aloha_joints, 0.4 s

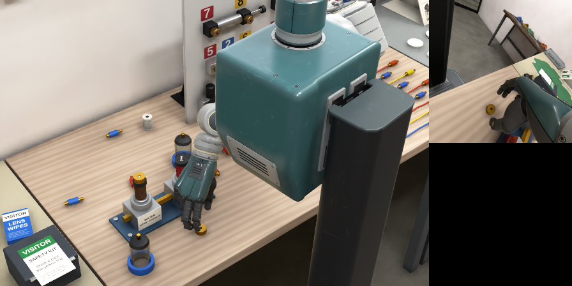R joints 54 45 -104 108 -96 37 124, 297 -31 55, -1 0 -100, -34 94 0, 55, tips 15 11 124, 24 81 126, 6 82 125, -10 40 66, -22 39 59. Torso joints 858. Base. Camera -480 708 1136, 55 -55 -63, -71 -71 1
[0.944, 0.781, -1.822, 1.878, -1.677, 0.638, 2.158, 0.58, 0.015, 0.011, 0.124, 0.024, 0.081, 0.126, 0.006, 0.082, 0.125, -0.010, 0.040, 0.066, -0.022, 0.039, 0.059, 0.858, 0.000, 0.000, 0.000]

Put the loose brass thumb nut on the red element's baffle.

[0.883, 0.739, -1.820, 1.766, -1.637, 0.602, 2.058, 0.27, 0.015, 0.027, 0.124, 0.024, 0.064, 0.126, 0.006, 0.065, 0.125, -0.010, 0.040, 0.066, -0.021, 0.040, 0.058, 0.858, 0.000, 0.000, 0.000]
